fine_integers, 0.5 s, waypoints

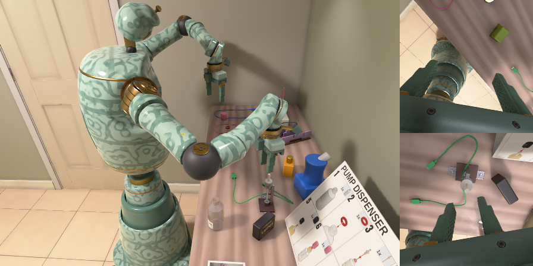R 425 -401 194, -1 0 -100, 0 -100 0, 35. L 395 39 277, -1 0 -100, 29 -96 0, 87. Base. Camera 49 -1024 755, 20 83 -52, 96 -27 -6
42514,-40101,19401,31383,-10,-92,3511,39468,3863,27713,-31078,-4568,108,8687,0,0,0

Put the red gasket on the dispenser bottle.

43817,-40527,17333,31329,0,-15,3013,45207,11422,16214,-29721,-10138,-34,6587,-9,-3,0
